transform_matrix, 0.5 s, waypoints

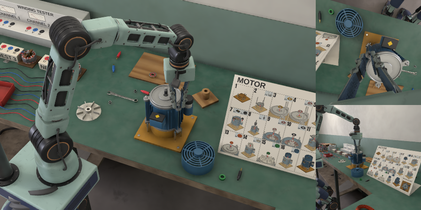R 418 -234 206, 0 0 -100, -60 80 0, 16. Camera -557 -752 1358, 58 36 -73, 51 -86 -2
matrix: -0.803 -0.597 0.000 0.418 -0.597 0.803 0.001 -0.234 0.000 0.001 -1.000 0.206; gripper: 0.016

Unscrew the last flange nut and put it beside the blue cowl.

matrix: -0.879 -0.477 -0.001 0.417 -0.477 0.879 0.001 -0.233 0.000 0.001 -1.000 0.206; gripper: 0.000
